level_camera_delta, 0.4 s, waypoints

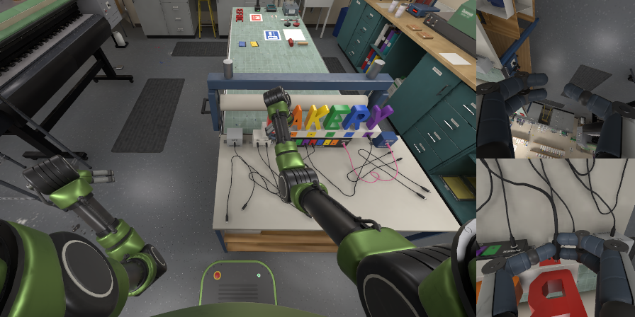R 180 669 587, -15 99 -2, -99 -15 -5, 2, tips 0 -8 125, 12 10 130, -12 11 130. L -489 585 317, 11 87 48, -98 19 -10, 21, tips 0 20 130, 12 -18 131, -12 -18 131. Base. Head 0 55. Camera 829, 0 82 57, 100 0 0

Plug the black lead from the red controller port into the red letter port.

R497499500500500500498t500516488i500484490m500483489 L497501500500500499499t500500500i500500500m500499500 B500500500
